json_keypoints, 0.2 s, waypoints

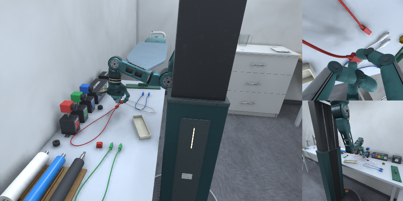R 122 367 70, 50 -7 -87, 86 -13 50, 25, tips 0 30 106, 14 8 153, -14 8 153. Base. Camera -884 119 596, 89 7 -45, 10 -99 4
{"arm": {"points": [62.9, 375.5, 173.5, 103.4, 370.2, 58.5, 141.5, 364.4, 80.8], "thumb": [0.0, 29.8, 106.2], "index": [13.8, 8.0, 153.2], "middle": [-13.8, 8.0, 152.8]}, "base": [0.0, 0.0, 0.000]}

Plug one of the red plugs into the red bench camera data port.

{"arm": {"points": [47.7, 360.5, 195.7, 94.8, 374.9, 85.3, 119.7, 376.5, 99.9], "thumb": [0.0, 29.4, 106.7], "index": [-3.3, -1.8, 142.9], "middle": [4.3, -2.5, 141.7]}}
